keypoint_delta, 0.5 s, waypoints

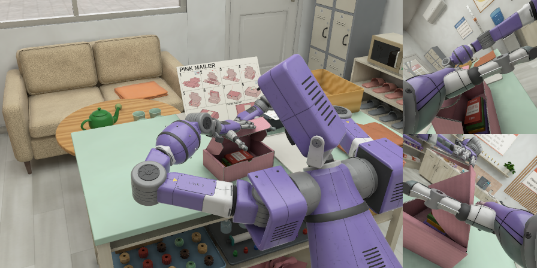R 163 785 1387, -24 96 -13, -85 -27 -46, 96, tips 121 0 31, 27 141 99, 4 151 104, -13 81 121. L 119 712 1200, 26 94 24, -69 35 -63, 96, tips 122 -1 32, 26 -141 100, 7 -152 103, -18 -145 98. Base. Camera 1679, 0 48 88, 100 1 0

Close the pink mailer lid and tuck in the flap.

R510511483499500499499499499t500500501m500500500 L516533472499499498500501497t500500499i500501501m497501502r500497497
